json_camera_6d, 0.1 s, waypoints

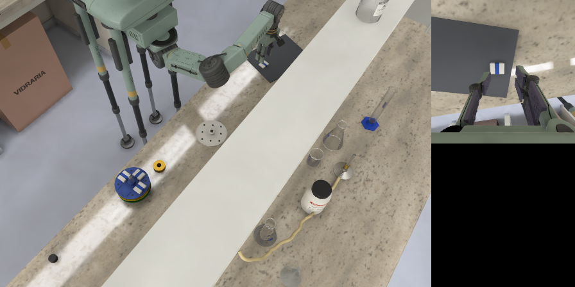R 224 -405 1687, -3 52 85, -74 56 -37, 48. Base. Camera 2219, 2 -52 -86
{"arm": {"position": [0.224, -0.405, 1.687], "rotation": [0.669, 0.645, -0.369, -0.742, 0.560, -0.367], "gripper": 0.048}, "base": [0.000, 0.000, 0.000]}

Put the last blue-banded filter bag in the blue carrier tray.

{"arm": {"position": [0.235, -0.401, 1.713], "rotation": [0.672, 0.642, -0.370, -0.740, 0.567, -0.361], "gripper": 0.048}, "base": [0.000, 0.000, 0.000]}
